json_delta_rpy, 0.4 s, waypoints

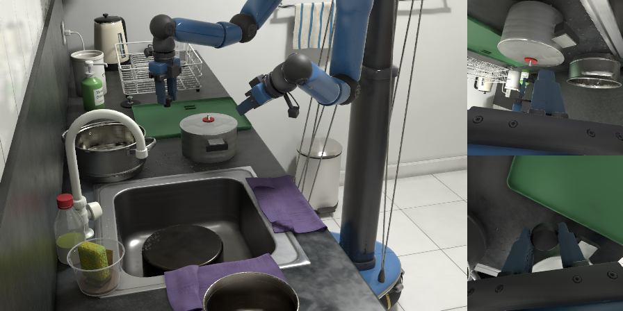R 612 45 1042, 0 0 -100, -79 -61 0, 37. L 435 302 1081, 49 -59 -64, 76 65 0, 0. Base. Camera 806 1721 1630, -21 -88 -43, -97 24 -1

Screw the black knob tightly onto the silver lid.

{"right": {"position": {"x": -36.8, "y": 42.1, "z": 17.7}, "rotation": {"roll": 0.2, "pitch": 0.3, "yaw": 29.8}, "grip": 0.00}, "left": {"position": {"x": 16.1, "y": -55.5, "z": -34.3}}, "base": {"forward": -0.1, "left": 0.0, "turn_left": 0.0}}
